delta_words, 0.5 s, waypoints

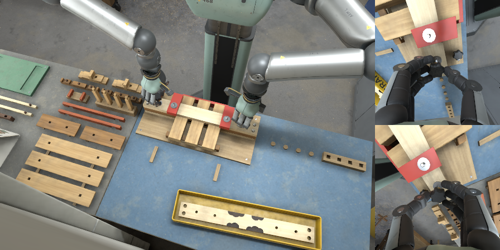R -144 948 596, 0 100 0, -65 1 -76, 28, tips 0 -23 145, 23 16 146, 0 23 147, -23 16 146. L 187 947 495, 0 100 0, 58 0 81, 28, tips 0 21 144, 23 -17 146, 0 -25 147, -23 -16 145. Base. Camera 1064, -3 90 44, 100 3 0

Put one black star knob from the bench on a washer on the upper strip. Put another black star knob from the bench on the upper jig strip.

R down 12 close 15t500507497i500501500m500489497r500500500 L down 12 close 15t500494499i500500500m500511497r500500500 B500500500
